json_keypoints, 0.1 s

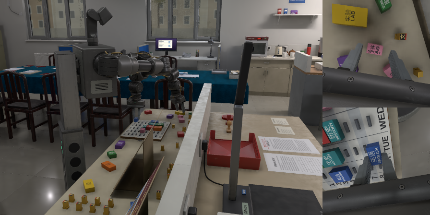R 325 66 70, 0 0 -100, -81 59 0, 23. L 686 115 64, 31 9 -95, 28 -96 0, 54. Base. Camera -298 -1717 678, 40 88 -28, 91 -41 0
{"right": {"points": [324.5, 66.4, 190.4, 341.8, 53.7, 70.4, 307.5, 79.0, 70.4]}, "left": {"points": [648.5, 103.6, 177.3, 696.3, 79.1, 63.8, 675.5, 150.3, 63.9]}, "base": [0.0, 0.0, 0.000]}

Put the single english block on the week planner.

{"right": {"points": [326.0, 67.1, 183.3, 340.0, 56.9, 63.3, 312.3, 77.2, 63.2]}, "left": {"points": [649.2, 103.9, 166.1, 697.5, 80.2, 52.6, 675.4, 151.1, 52.7]}}
